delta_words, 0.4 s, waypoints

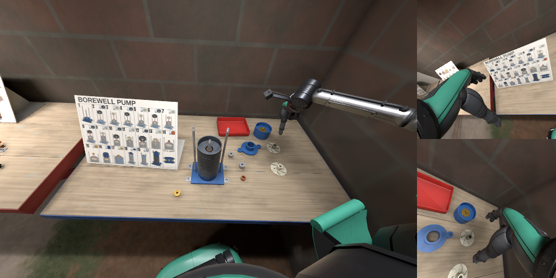R 339 386 475, 10 99 -4, 38 0 92, 95, tips 15 -8 124, 24 102 125, 6 102 126, -10 40 65, -21 39 59. L -361 97 185, 0 100 0, 34 0 -94, 96, tips 15 12 123, 21 -106 124, 4 -106 125, -13 -107 122, -28 -104 102. Base. Head -20 40. Camera 1308, 3 72 69, 100 -4 0

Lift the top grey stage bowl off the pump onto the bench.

R left 115 up 98 near 53 tipnear 1 ccw 9 open 1t500497500i500503500m500504500r500500500l500500501 L right 0 B500500500
